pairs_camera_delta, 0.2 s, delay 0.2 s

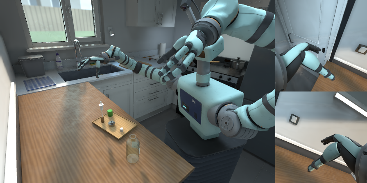R -255 -98 752, -27 94 -22, -76 -35 -55, 81, tips 13 -10 103, 18 89 104, 3 90 105. L 56 -57 324, -77 55 34, 6 -46 89, 81, tips 13 10 103, 18 -89 104, 3 -89 105. Base. Camera 525, 2 -91 -42

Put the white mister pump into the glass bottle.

R: position x=+28 y=+68 z=+39 rotation rx=+6.3 ry=+13.5 rz=-24.2 thumb thumb_x=+0 thumb_y=+0 thumb_z=+0 index index_x=+0 index_y=+0 index_z=+0 middle middle_x=+0 middle_y=+0 middle_z=+0 | L: position x=+1 y=-2 z=+0 rotation rx=+0.0 ry=+0.0 rz=+0.1 | base forward=+0 left=+0 turn_left=+0.0
